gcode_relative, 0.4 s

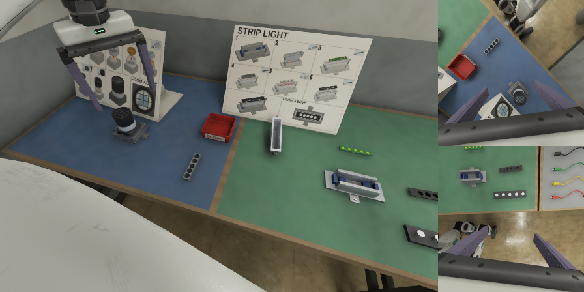R 351 -420 256, 0 0 -100, 0 -100 0, 128. L 390 434 211, 1 0 -100, -90 44 0, 128. Base. Head 28 50. Camera 138 36 495, 57 30 -77, 47 -88 0

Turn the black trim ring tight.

T2 G91 G1 X-0.6 Y-1.3 Z-0.1
